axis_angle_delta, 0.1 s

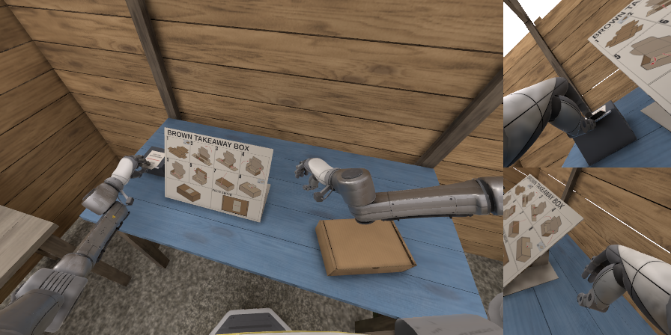R 564 -206 169, 23 15 -96, 93 25 26, 31, tips 15 27 134, 24 74 135, 6 74 135, -11 75 131. L 738 418 89, 71 -23 -67, -63 21 -74, 0, tips 17 -38 134, 18 -54 135, 6 -47 79, -11 -43 70. Base. Camera 133 -3 764, 64 -3 -76, -5 -100 0

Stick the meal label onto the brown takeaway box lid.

right position: 0.0 0.0 0.0; rotation: 1.00 -0.01 0.05 0.1; gripper: 3.1; thumb: 0.0 0.0 0.0; index: 0.0 -0.1 0.0; middle: 0.0 0.0 0.0; ring: 0.0 0.0 0.0
left position: 0.0 0.0 0.0; gripper: 0.1; thumb: 0.1 -0.8 -0.2; index: 0.1 0.5 -0.1; middle: 0.0 0.0 -0.3; ring: 0.0 0.0 -0.3
base: 0.0 0.0 0.0
